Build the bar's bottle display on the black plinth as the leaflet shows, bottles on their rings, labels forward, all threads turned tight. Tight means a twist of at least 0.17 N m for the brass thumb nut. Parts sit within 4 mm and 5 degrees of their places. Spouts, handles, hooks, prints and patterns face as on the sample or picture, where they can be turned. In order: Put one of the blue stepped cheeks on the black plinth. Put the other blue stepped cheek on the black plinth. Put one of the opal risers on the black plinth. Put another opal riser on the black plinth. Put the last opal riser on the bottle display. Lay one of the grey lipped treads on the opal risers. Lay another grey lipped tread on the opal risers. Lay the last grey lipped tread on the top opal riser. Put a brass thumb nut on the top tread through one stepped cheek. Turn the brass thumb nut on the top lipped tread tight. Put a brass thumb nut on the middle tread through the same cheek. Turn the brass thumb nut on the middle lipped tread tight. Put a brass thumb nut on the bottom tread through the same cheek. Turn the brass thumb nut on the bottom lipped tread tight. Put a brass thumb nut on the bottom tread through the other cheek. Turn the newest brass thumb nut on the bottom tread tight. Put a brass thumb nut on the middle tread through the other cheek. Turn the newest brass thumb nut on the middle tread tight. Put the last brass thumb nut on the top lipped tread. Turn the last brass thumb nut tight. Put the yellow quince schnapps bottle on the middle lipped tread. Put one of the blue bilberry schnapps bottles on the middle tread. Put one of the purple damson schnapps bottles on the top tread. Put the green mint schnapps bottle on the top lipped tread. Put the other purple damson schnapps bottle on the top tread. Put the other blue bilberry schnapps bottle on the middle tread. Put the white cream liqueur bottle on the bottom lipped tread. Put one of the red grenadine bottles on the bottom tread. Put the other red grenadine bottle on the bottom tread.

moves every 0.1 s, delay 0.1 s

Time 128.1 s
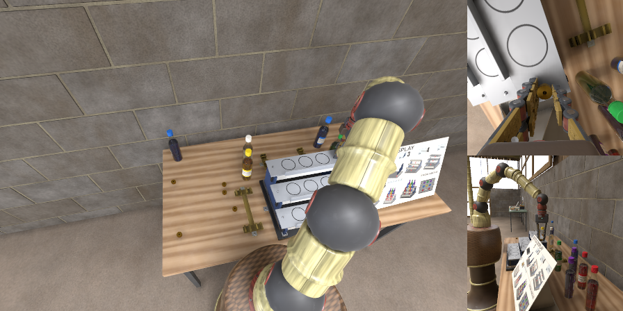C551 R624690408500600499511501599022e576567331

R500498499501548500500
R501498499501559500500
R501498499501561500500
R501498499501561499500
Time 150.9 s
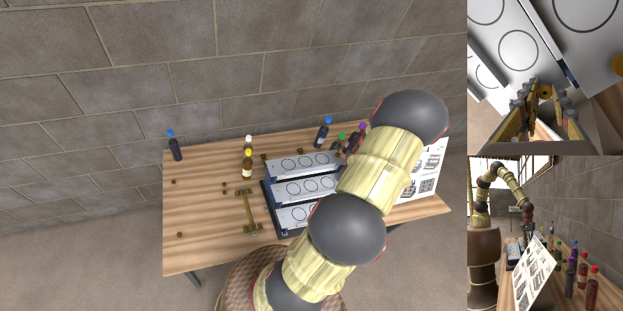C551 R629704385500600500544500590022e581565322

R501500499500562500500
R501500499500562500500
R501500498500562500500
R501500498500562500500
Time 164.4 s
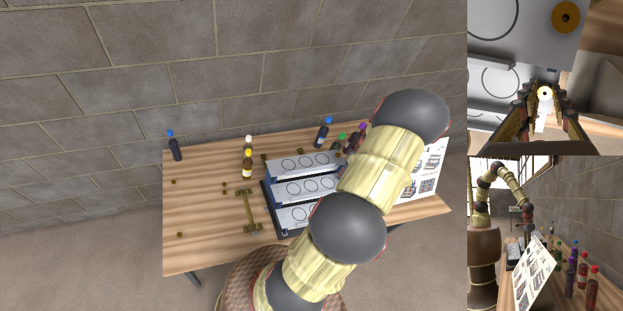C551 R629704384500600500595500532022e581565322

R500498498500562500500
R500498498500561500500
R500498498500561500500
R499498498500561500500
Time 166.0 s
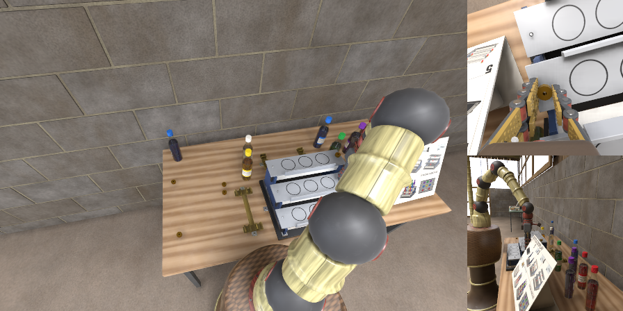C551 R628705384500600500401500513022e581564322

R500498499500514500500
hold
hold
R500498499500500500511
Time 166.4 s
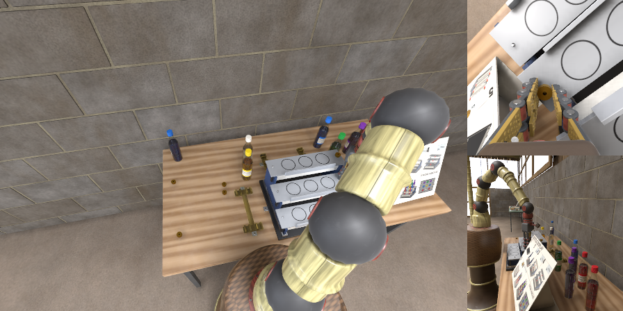C551 R628705384500600500410500544022e581565322

hold
hold
Re498506498
hold
hold
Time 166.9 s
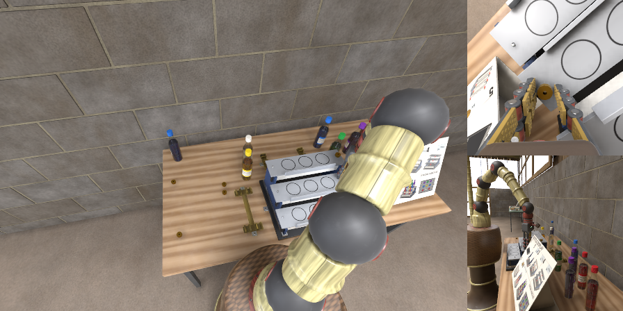C551 R629705384500600500410500544033e580565322

R499499498500496500500
R499499498500475500500
R499498498500452500500
R499498498500441500500
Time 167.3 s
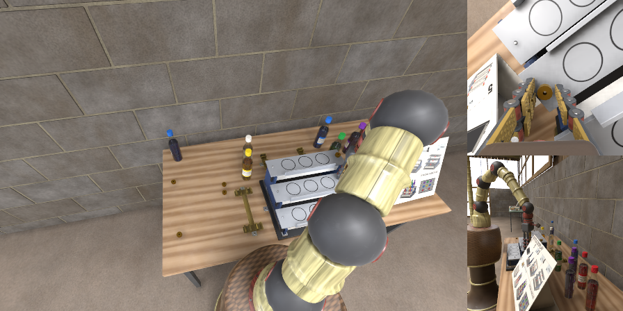C551 R628705384500600500405500530033e580565322

R500498498501439500500
R500498498500439500500
R500498498500439500500
R500498499500438500500
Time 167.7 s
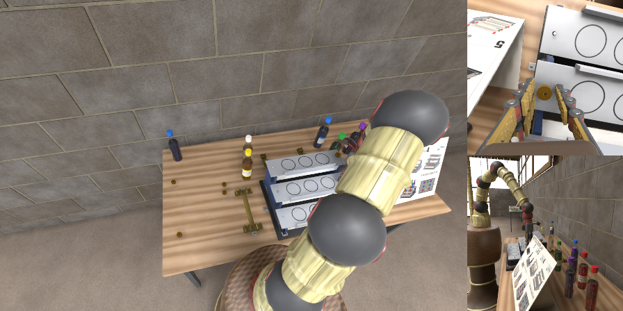C551 R629705384500600500416500446033e580565322

R500499499500438500500
R501498499500439500500
R500498499500439500500
R500498499500439500500
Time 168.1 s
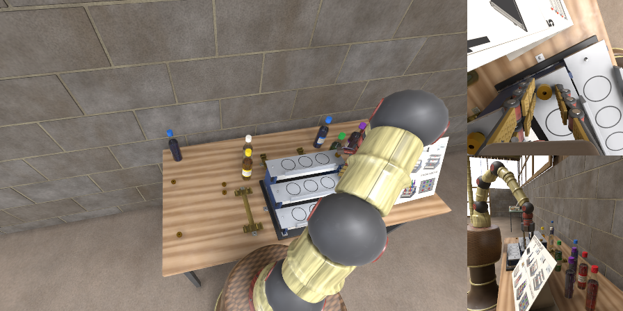C551 R629705384500600500490500400033e580565322

R500499498500439500500
R500498499500439500500
R500498499500439500500
R500498499500439500500
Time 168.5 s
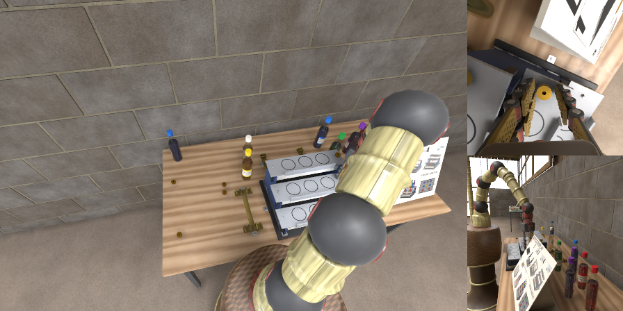C551 R629705384500600500572500430033e581565322

R500499499500439500500
R499498499501438500500
R499498499500438500500
R499498499500439500500
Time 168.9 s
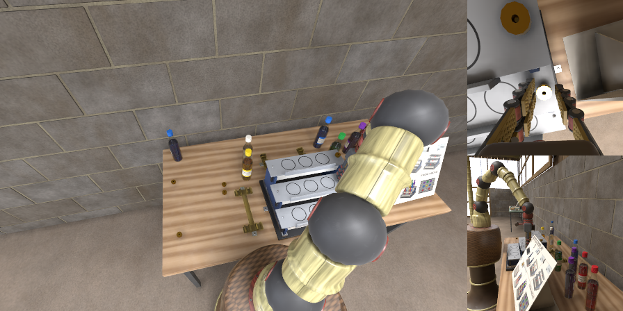C551 R629705384500600500599500513033e581565322

R499499500500439500500
R499499499501439500500
R499498499501443500479
R500497498500464500500
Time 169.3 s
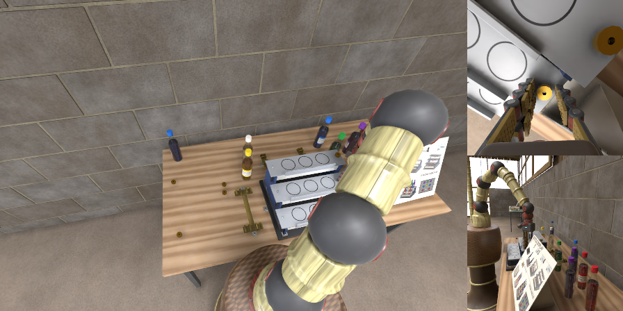C551 R629705385499600500552500586033e581565322

R500498499500486499500
hold
R499499499500500500500
hold
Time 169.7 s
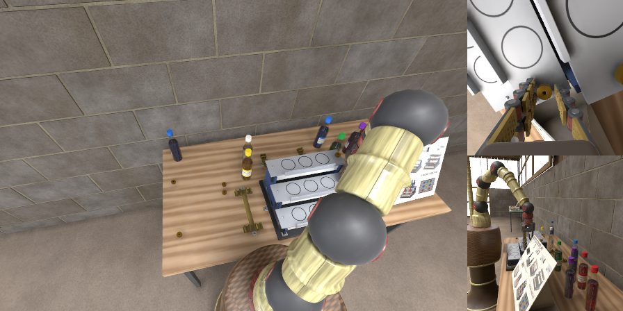C551 R629705385500600500522500598028e580565322

R500498499
hold
hold
hold
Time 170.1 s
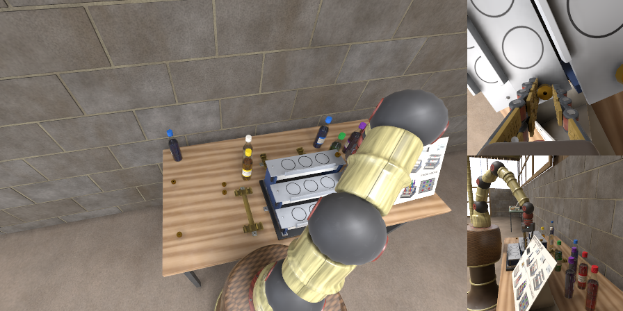C551 R629705385500600500522501598022e581565323

R500498499500504500500
R500498499500525500500
R500498499500548500500
R500498499500559500500
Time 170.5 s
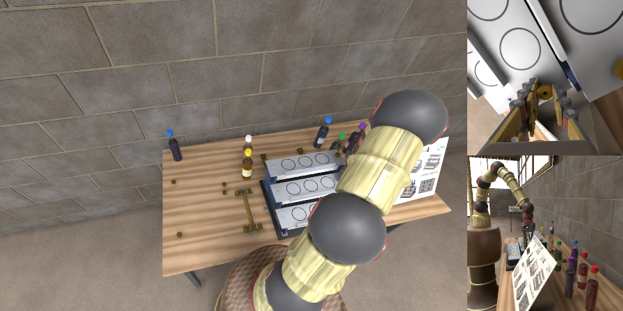C551 R629705385500600500536500593022e581565323

R501498499500561500500
R501498498500561500500
R501498498500561500500
R501498498500561500500
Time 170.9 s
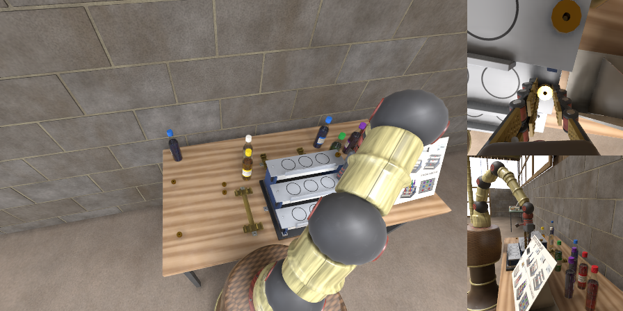C551 R629705384500600500595500532022e581565322

R501498498500562500500
R500498498500562500500
R500498497500561500500
R500498497500561500500
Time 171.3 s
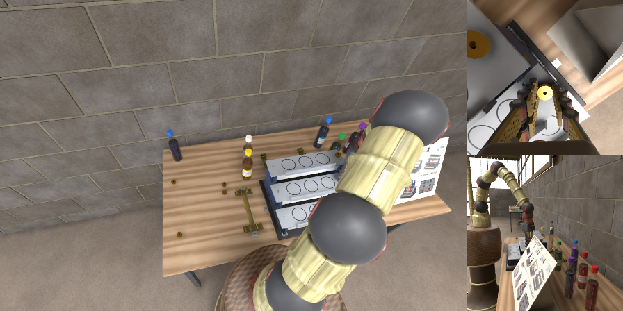C551 R629705384500600500584500446022e581565322

R500498497500561500500
R500498497500561500500
R499498498500561500500
R499498498500562500500
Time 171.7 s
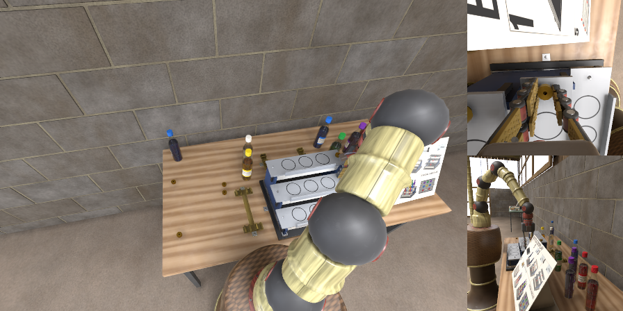C551 R629705384500600500510500401022e581565322

R499497498500562500500
R499498498500561500500
R499498498500561500500
R499498499500562500500
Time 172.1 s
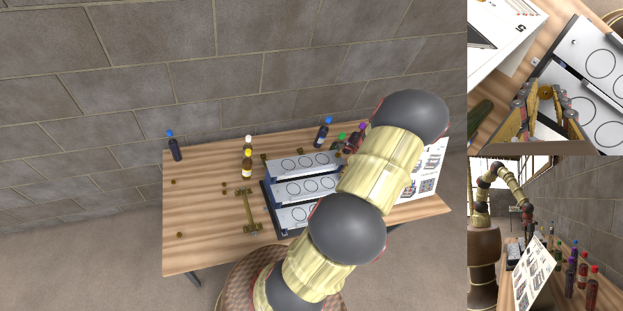C551 R629705384500600500429500430022e580565322

R499498499500563500500
R499498499500564500500
R499498500500559500500
R499498499501538500500
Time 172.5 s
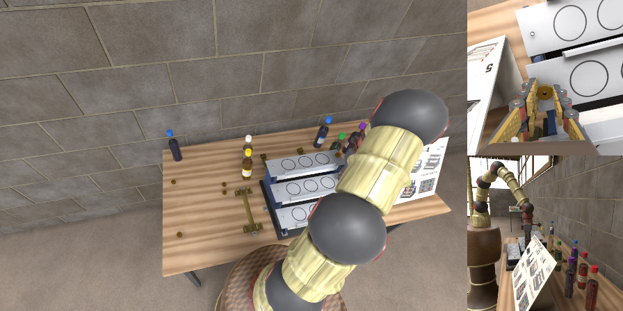C551 R629705384500600499402500522022e581565322

R498498498501516500500
hold
hold
R498498498500502500512
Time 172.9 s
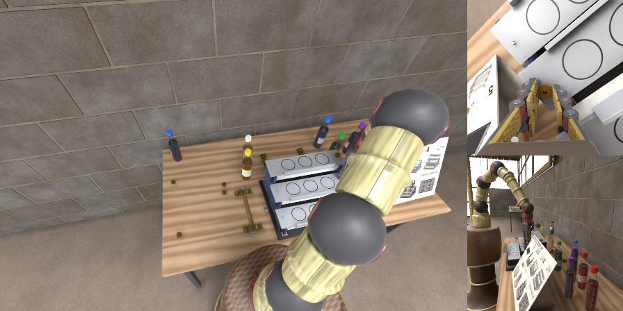C551 R628705384500600500409500542022e580565322

hold
Re501507501
hold
hold
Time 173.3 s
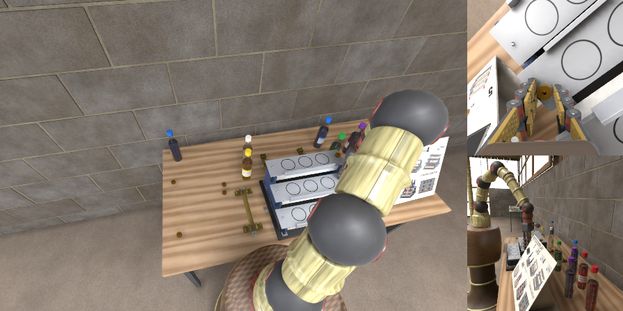C551 R628705384500600500410500543031e580565322

hold
R501497499
R500492498
R499484498
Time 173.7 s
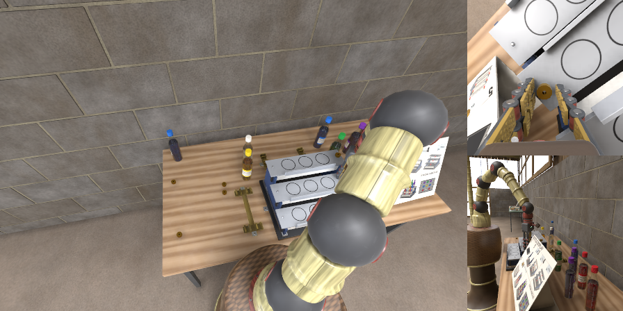C551 R628704384500600500410500544034e580565321

R494475496500498500500
R487469493500495500508
R475471487500489500500
R464476482500483501500
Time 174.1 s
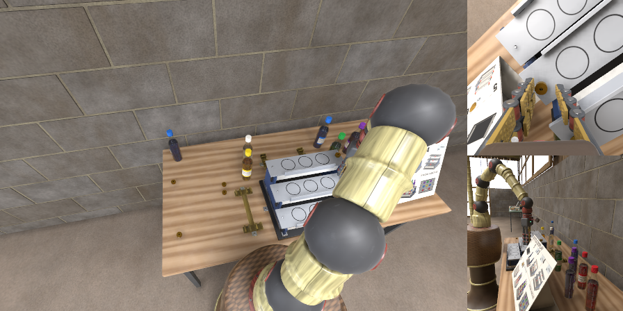C551 R625694383500600501408500539034e576560318

R455484478499476501500
R450490476499471500500
R449496476500468500500
R451498478500467501500
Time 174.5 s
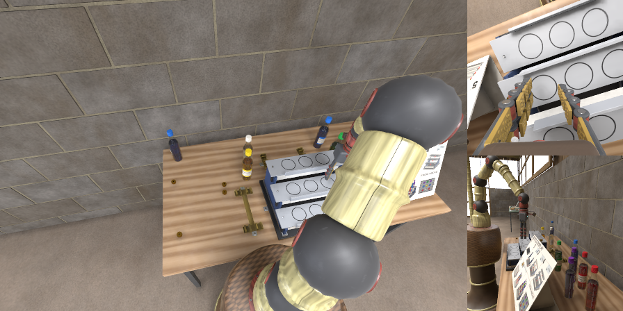C551 R606689374501600500400501503042e565550308

R453500480499465501500
R453503481499464501500
R453504483500464501500
R454504484500463501500
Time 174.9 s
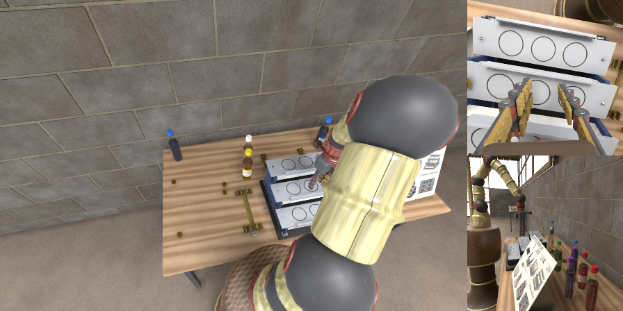C551 R584690365501600500415501448042e552545299

R454504486500463501500
R455504489500463501500
R455505492500463501500
R455506493499462501500
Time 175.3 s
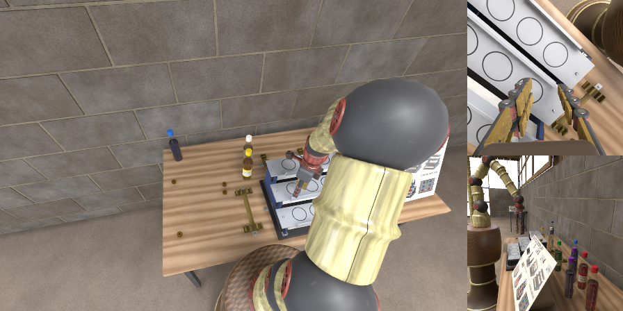C551 R567692361501600500448501414042e547543295

R455506495499462501500
R455506498500462501500
R455507502500463501500
R455507505500463501500
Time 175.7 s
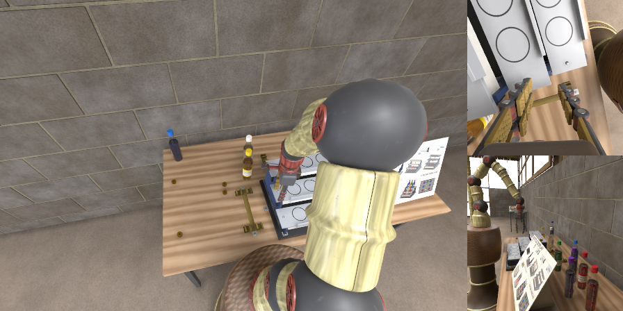C551 R548695359501600500502500400042e541543294

R455508509500462501500
R456509512500463502500
R456511516500463502500
R457512520501463501500
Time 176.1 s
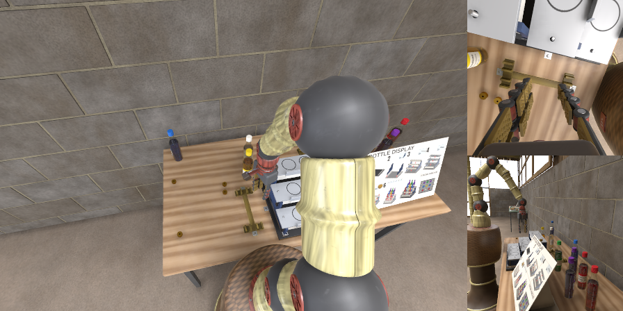C551 R530699363501600499553499415042e536545300

R458513524501464501500
R459514528500465501500
R460516532500467501500
R462519535500468502500
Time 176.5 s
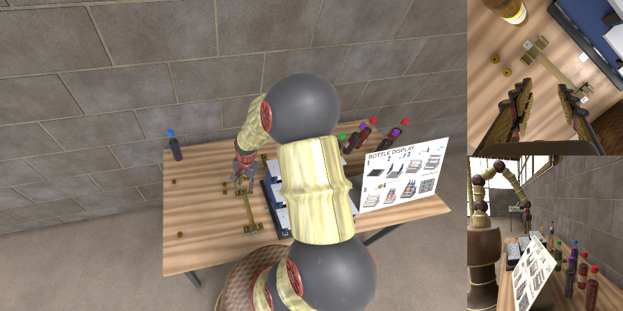C551 R512705373501600499589499454042e528551311

R464523537501470502500
R466527538501472501500
R471533536501477501500
R476536532501482501500
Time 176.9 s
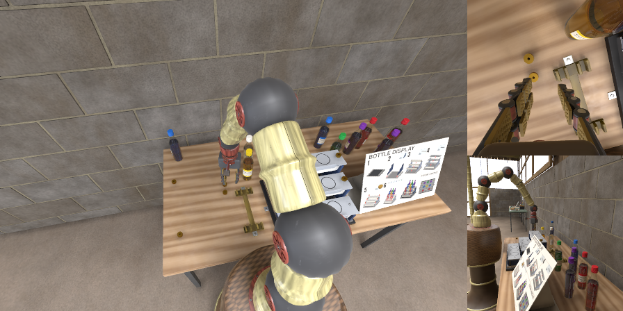C551 R497716388501600499600499495042e519561326

R484536523501489501500
R491532515501494501500
R496523507501497501500
R499514503
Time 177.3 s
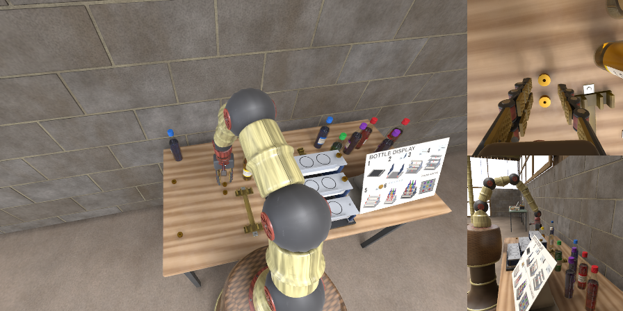C551 R491731396500600499600500510042e513575338

R500506500
hold
hold
hold
hold
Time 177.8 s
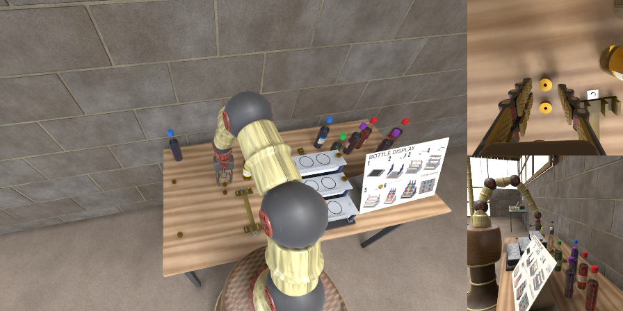C551 R491734397500600499599500510042e512578340

hold
R501499501
hold
R501498500
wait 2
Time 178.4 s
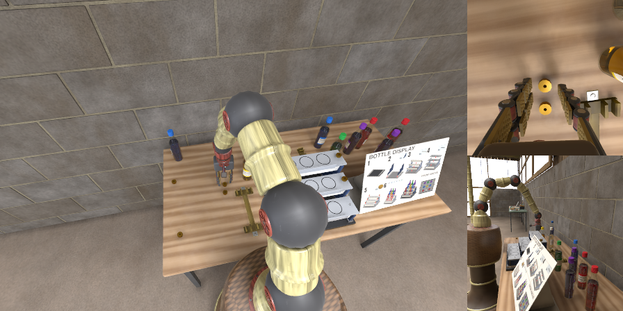C551 R491734397500600499599500510042e512578340

R500503499501500500500
R500508499
R500512499
R500512499
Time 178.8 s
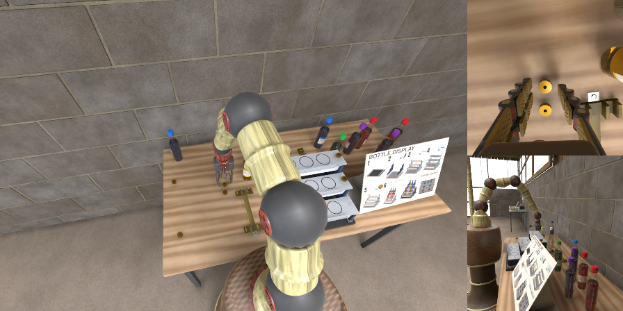C551 R491735397500600500599500510042e511579341

R501510498
R501507499
hold
R501500499
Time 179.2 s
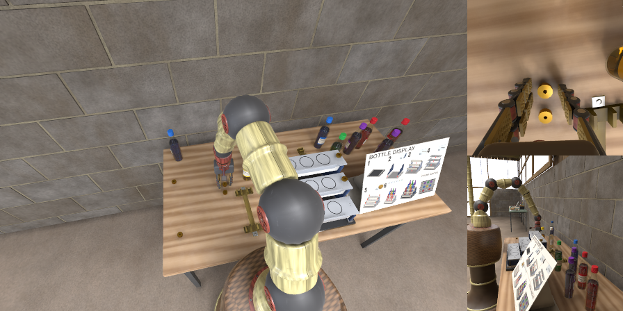C551 R491740397500600500599500510042e511583343

R500498499500500500470
hold
hold
R501499499
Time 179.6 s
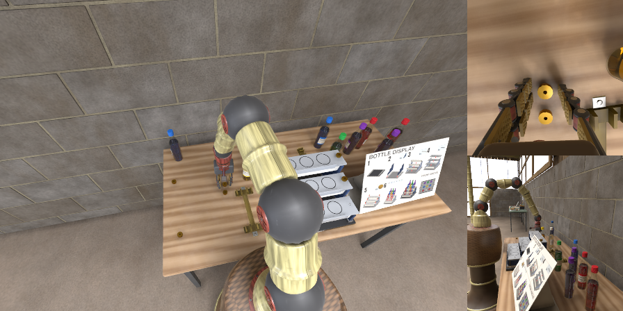C551 R491741397500600500599500510042e511583343

hold
hold
hold
hold
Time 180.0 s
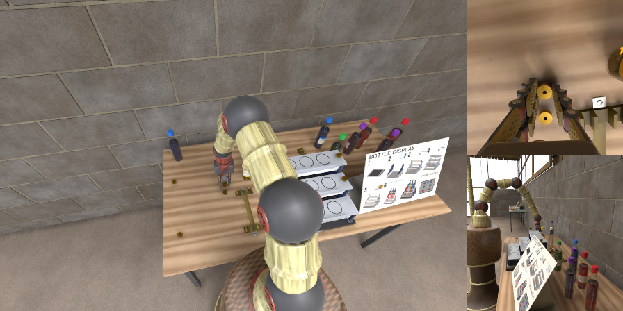C551 R491741397500600500599500510023e511583343

hold
hold
hold
hold
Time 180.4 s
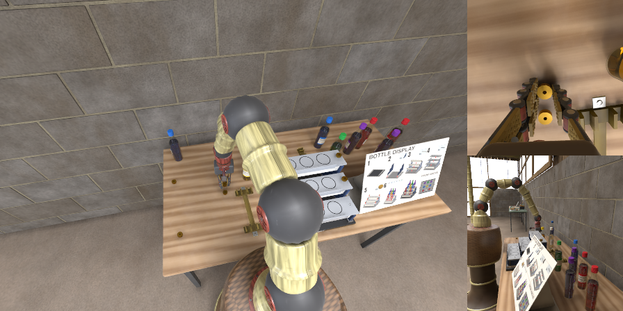C551 R491741397500600500599500510022e511583343

R500492499
R501484499
R503470497500499500500
R507459494500498500500e508476481
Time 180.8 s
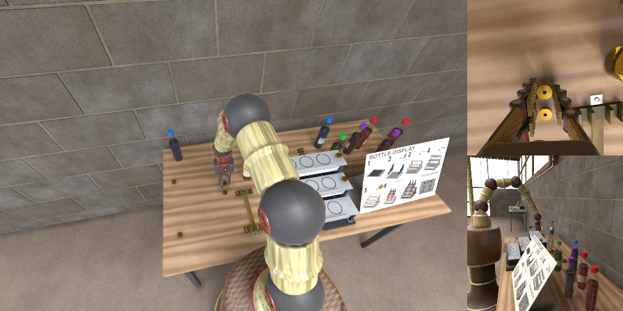C551 R491737397500600500599500510022e511581341

R512452489500497500500e512470476
R518452483500495500500e515469473
R525454479500492500500
R533460474499489499500
